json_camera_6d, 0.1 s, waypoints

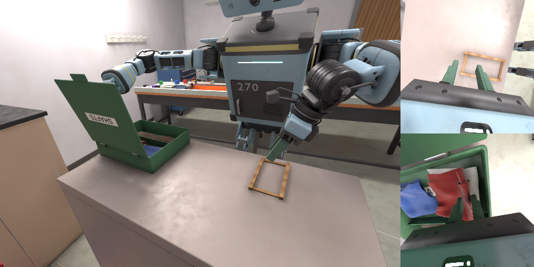R -366 24 829, 19 91 36, -85 -3 52, 20. L 198 49 491, -32 74 59, 49 -40 77, 41. Base. Camera 420, -5 -90 -44
{"right": {"position": [-0.366, 0.024, 0.829], "rotation": [-0.485, 0.405, -0.775, -0.854, -0.029, 0.519], "gripper": 0.020}, "left": {"position": [0.198, 0.049, 0.491], "rotation": [-0.810, -0.539, 0.232, 0.491, -0.404, 0.772], "gripper": 0.041}, "base": [0.000, 0.000, 0.000]}

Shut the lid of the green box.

{"right": {"position": [-0.369, 0.009, 0.824], "rotation": [-0.486, 0.406, -0.774, -0.867, -0.111, 0.486], "gripper": 0.020}, "left": {"position": [0.198, 0.049, 0.492], "rotation": [-0.810, -0.539, 0.232, 0.490, -0.404, 0.772], "gripper": 0.041}, "base": [0.000, 0.000, 0.000]}
